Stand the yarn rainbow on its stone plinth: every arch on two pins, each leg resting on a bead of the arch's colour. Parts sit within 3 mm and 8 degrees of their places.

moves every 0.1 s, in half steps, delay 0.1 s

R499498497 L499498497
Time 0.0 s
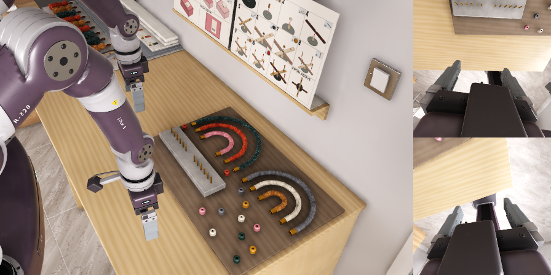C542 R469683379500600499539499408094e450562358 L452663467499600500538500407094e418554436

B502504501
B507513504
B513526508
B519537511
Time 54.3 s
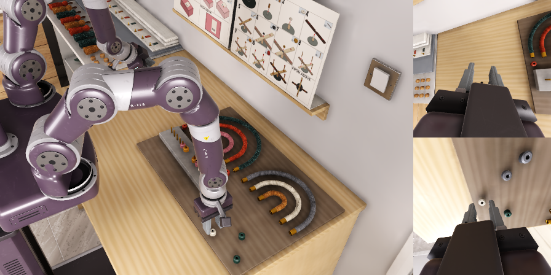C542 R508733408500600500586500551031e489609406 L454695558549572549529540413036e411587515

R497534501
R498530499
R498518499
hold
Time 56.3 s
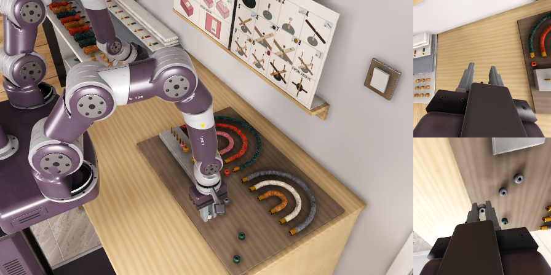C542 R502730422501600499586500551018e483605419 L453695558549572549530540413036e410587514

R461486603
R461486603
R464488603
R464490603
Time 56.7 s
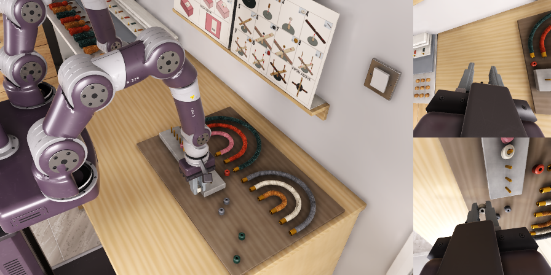C542 R495727444501600499586500551018e474603434 L454695558549572549529540413036e410587514

R465490605
R466490604
R466490604
R468490605
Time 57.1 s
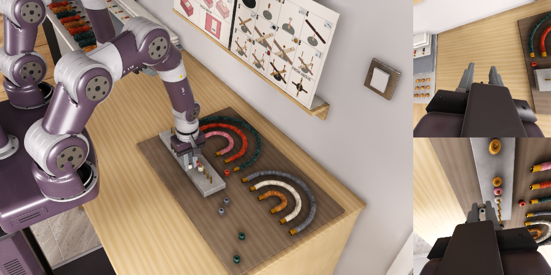C542 R488725467501600499586500551018e466605447 L453695558549572549530540413036e410587514

R469490603
R471490602
R473490596
R481492573
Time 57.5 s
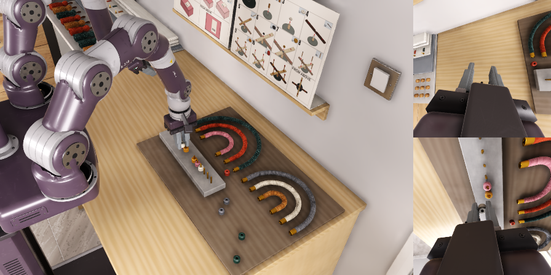C542 R482723489501600499586500551018e459609457 L453695558549572549530540413036e410587514

R488494546
R495496523
hold
R499500497502500501500
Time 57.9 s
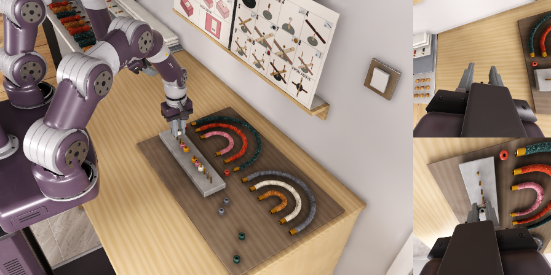C542 R480722498501600499586500551018e457611459 L453695558549572549529540413036e410587514

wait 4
R499498497
hold
hold
R501508498
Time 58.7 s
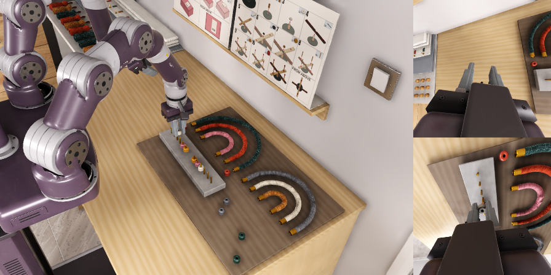C542 R480722498500600500586500551018e457611459 L453695558549572549529540413036e410587514

R503520499
R503524499
R501522498
R499526497
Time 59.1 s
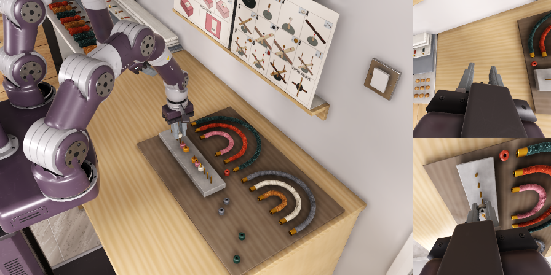C542 R480726498500600500586500551018e458615460 L453695558549572549529540413036e410587514

R499528497
R499528497
R499526497
R499516497
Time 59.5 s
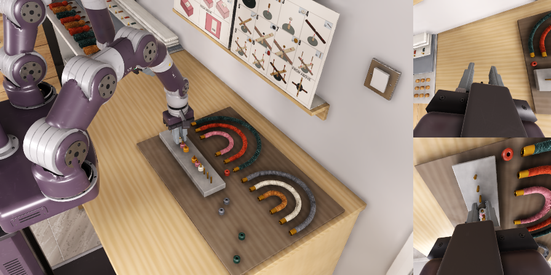C542 R480733498500600499586500551018e459620462 L453695558549572549529540413036e410587514

hold
hold
R499500497500500500513
hold
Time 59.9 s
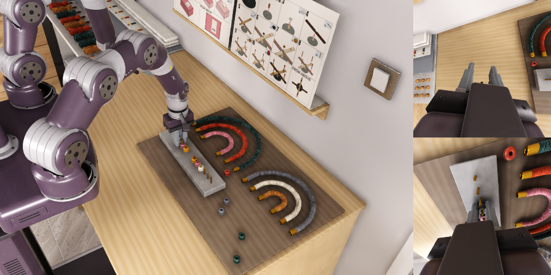C542 R480734498500600500586500551019e459621462 L453695558549572549529540413036e410587514

hold
hold
R499488497
R499472497
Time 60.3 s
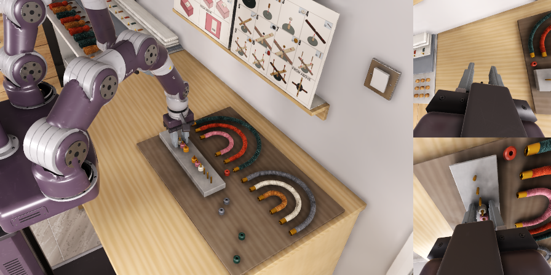C542 R480734498500600499586500551031e459620462 L453695558549572549529540413036e410587514

R501454503500504500500
R502442508500512500500
R504450517503522499500
R505472522503532499500
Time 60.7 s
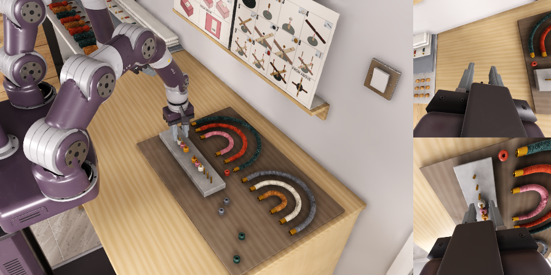C542 R481724499500600500589500546031e458613460 L453695558549572549529540413036e410587514

R506488528502538501500
R507498530502540501500
R508500533503540499500
R506504532503538499500
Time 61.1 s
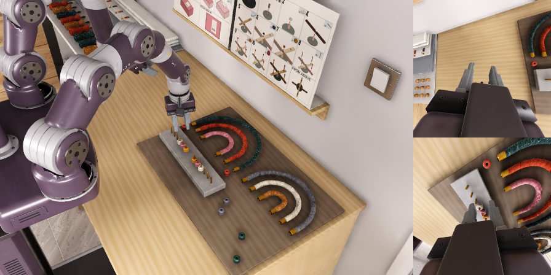C542 R482722506501600501598499519031e458616462 L453695558549572549529540413036e410587514

R503506533503538499500
R503510533503538499500
R500512533504538500500
R500514531504540500500
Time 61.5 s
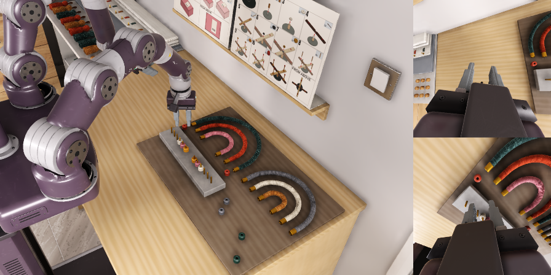C542 R483724514502600502599499490031e457623465 L453695558549572549529540413036e410587514

R498514529503540499500
R497516527503538499500
R497516524504538498500
R494518520503538499500
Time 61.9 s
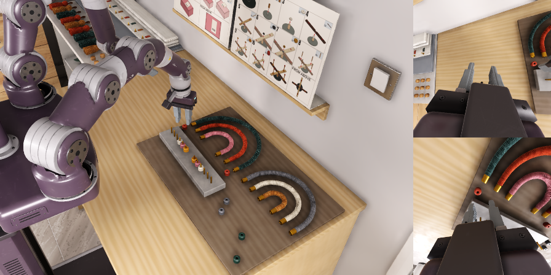C542 R483728520503600503592499461031e456631468 L453695558549572549529540413036e410587514

R494516517504538500500
R494514513504538500500
R495512508503532499500
R496508507503522499500
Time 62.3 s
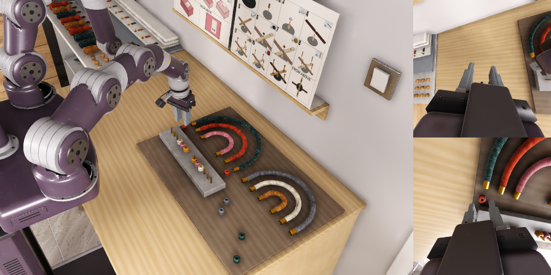C542 R482732524504600504577499436031e455636470 L453695558549572549529540413036e410587514

R496504502503512499500
hold
hold
hold
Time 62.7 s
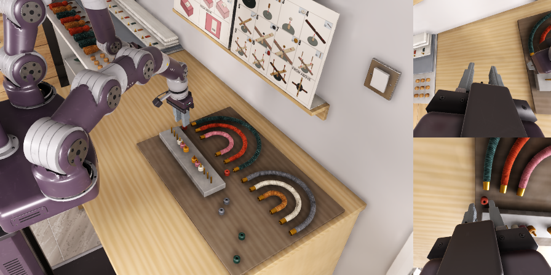C542 R481733525505600505572500430031e455637470 L453695558549572549529540413036e410587514

R507512497500500500500
R514524497
R510532495
R503530495
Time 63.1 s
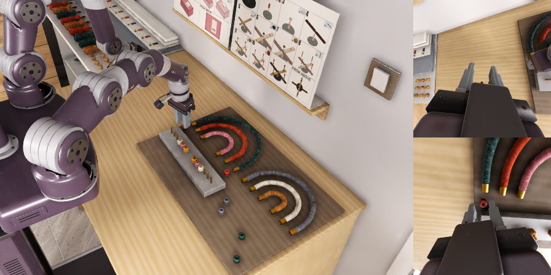C542 R483736525505600504572500430031e456642470 L453695558549572549529540413036e410587514

R499518497
hold
hold
R499498497500500500482
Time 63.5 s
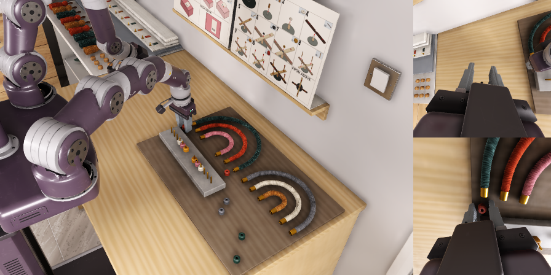C542 R483740525505600505572500430031e456645470 L453695558549572549529540413036e410587514

hold
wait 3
R499498497500500500494
hold
hold
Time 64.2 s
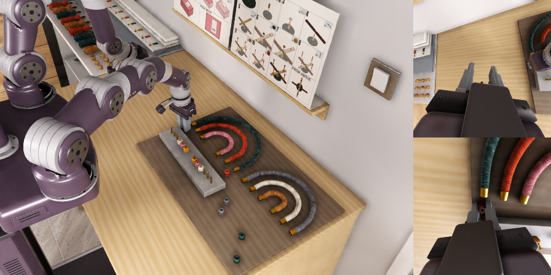C542 R483740525505600504572500430018e456645470 L453695558549572549529540413036e410587514

R499482497
R499466497501498498500
R498458492500486500500
R498460485500474500500
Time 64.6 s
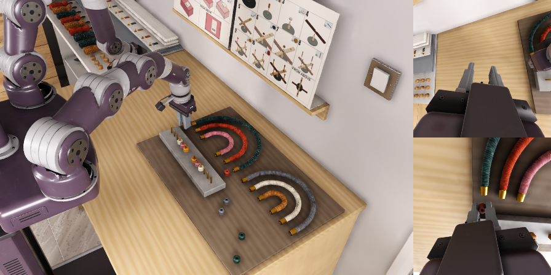C542 R483735525505600505575500434018e456639469 L453695558549572549529540413036e410587514

R500466481500466500500
R501474479500462500500
R499478478500462500500
R496480476498464499500
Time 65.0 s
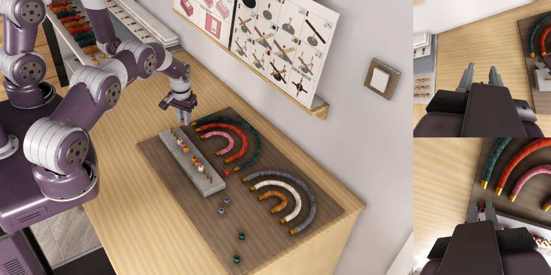C542 R483729521503600507590500456018e457629467 L453695558549572549529540413036e410587514

R495480474498464499500
R495482471499462502500
R495484471499462502500
R493486470500464500500
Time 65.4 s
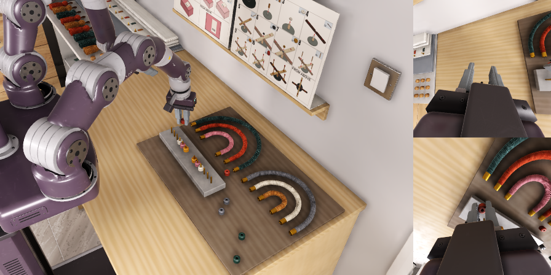C542 R482725515501600507599500483018e457622465 L453695558549572549529540413036e410587514

R492486471500464500500
R490486470498462499500
R490488470498462499500
R490492470500462500500
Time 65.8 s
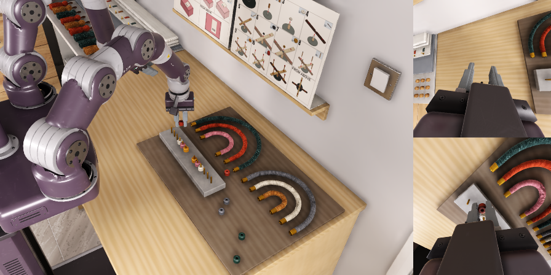C542 R481723509500600507599499512018e457616462 L453695558549572549529540413036e410587514

R490492475500462500500
R490492475500464500500
R490494478500464500500
R489496479499466502500
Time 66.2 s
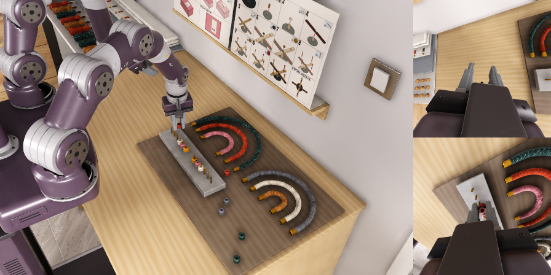C542 R479722504498600507592499539018e457613460 L453695558549572549529540413036e410587514

R492496486500474500500
R495498490500484500500
R497498493
R498498496500498500500
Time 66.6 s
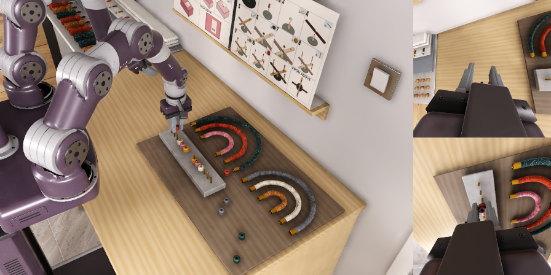C542 R477721502496600506586500551018e457612459 L453695558549572549529540413036e410587514

R499498497
hold
R499500497
R499508497
R499518497
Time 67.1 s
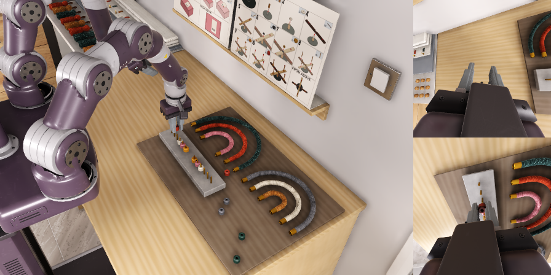C542 R477722502496600506586500551018e457612459 L453695558549572549529540413036e410587514

R501524498
R499524497
R499526497
R499530497
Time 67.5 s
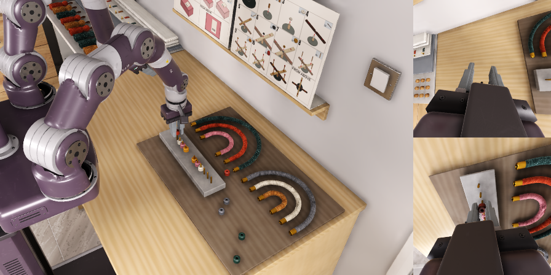C542 R477728502496600506586500551018e458617461 L453695558549572549529540413036e410587514

R499530497
R500526496
R499514497
hold
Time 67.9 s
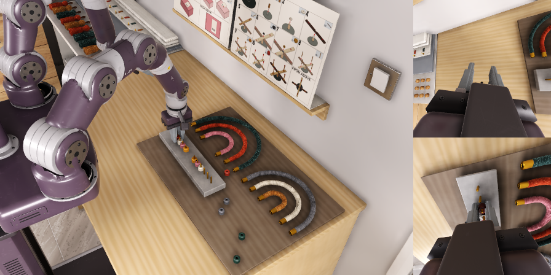C542 R478734502496600506586500551018e459621462 L453695559549572549529540413036e410587514

R499498497
hold
R499498497500500500513
hold
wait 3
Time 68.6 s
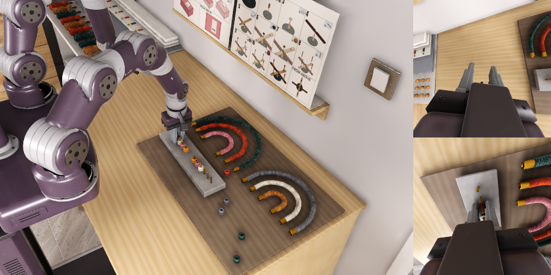C542 R478734502496600506586500551031e459621462 L453695558549572549529540413036e410587514

hold
R499494497
R499482497
R501466498
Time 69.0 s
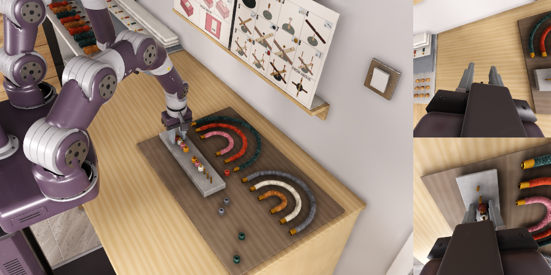C542 R478732502496600506586500551031e458620461 L453695558549572549529540413036e410587514

R509450494500494500500
R518444486500486500500
R530462479498474499500
R540484471499466497500
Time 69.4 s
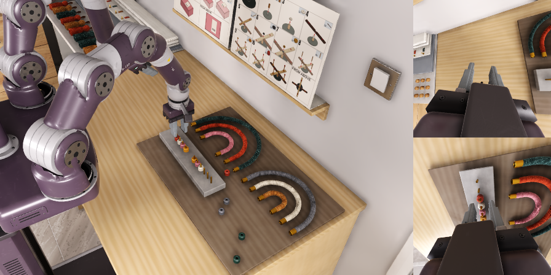C542 R481722500496600505580500560031e460613458 L453695558549572549529540413036e410587514

R547498466499464497500
R552500462498464496500
R554504458498462496500
R554506456499462497500
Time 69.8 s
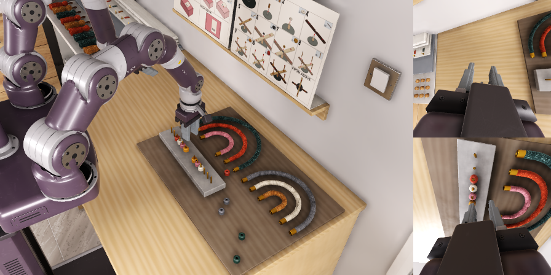C542 R493723492497600503560499580031e466613454 L453695558549572549529540413036e410587514

R555508454499464497500
R556510452499464497500
R554514451498464496500
R551514452498464496500
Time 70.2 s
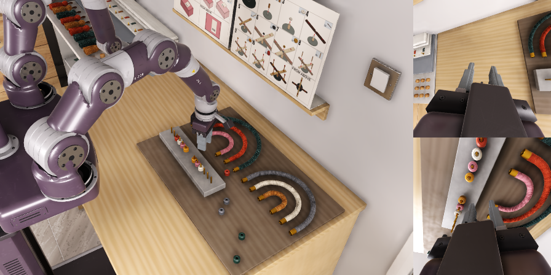C542 R505725482497600502536499593031e473616449 L453695558549572549529540413036e410587514

R547514454499462497500
R541516457499462497500
R535516458498464496500
R533514462499464494500
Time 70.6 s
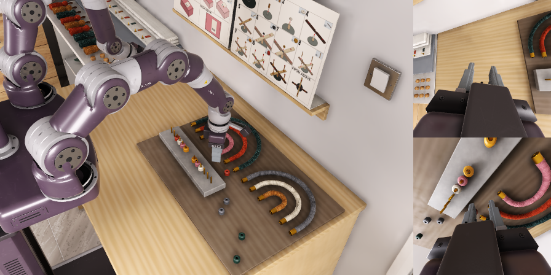C542 R514729473498600500508500600031e479619444 L453695558549572549529540413036e410587514

R526512466499464497500
R520510472499468497500
R515508479499476497500
R508506486499484497500
